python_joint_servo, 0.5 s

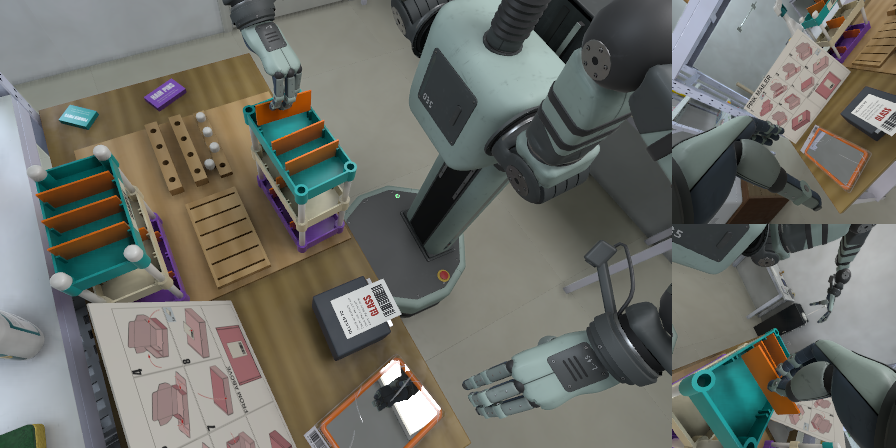R joints 156 18 16 97 -44 -54 -63, 433 -53 1100, 10 18 -98, -29 95 14, 0, tips 13 33 105, 18 45 106, 3 44 105, -10 41 103. L joints 160 -3 -86 109 -76 -30 -19, 340 447 1118, 0 0 -100, -100 0 0, 81, tips 13 10 103, 18 -89 104, 3 -89 105, -11 -90 102. Torso joints 651. Base. Camera 575 385 1576, -24 -37 -90, -91 41 8
right.servo_j([2.723, 0.307, 0.285, 1.688, -0.763, -0.948, -1.098])
right.gripper.move(0.000)
right.move_thumb(0.013, 0.033, 0.105)
right.move_index(0.018, 0.045, 0.106)
right.move_middle(0.003, 0.044, 0.105)
right.move_ring(-0.010, 0.041, 0.103)
left.servo_j([2.794, -0.051, -1.500, 1.902, -1.328, -0.529, -0.325])
left.gripper.move(0.081)
left.move_thumb(0.013, 0.010, 0.103)
left.move_index(0.018, -0.089, 0.104)
left.move_middle(0.003, -0.089, 0.105)
left.move_ring(-0.011, -0.090, 0.102)
torso.move(0.651)
base.move(0.000, 0.000, 0.000)

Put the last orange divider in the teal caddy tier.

right.servo_j([2.691, 0.215, 0.352, 1.559, -0.704, -1.128, -0.949])
right.move_thumb(0.014, 0.044, 0.101)
right.move_index(0.017, 0.039, 0.104)
right.move_middle(0.003, 0.044, 0.104)
right.move_ring(-0.010, 0.038, 0.102)
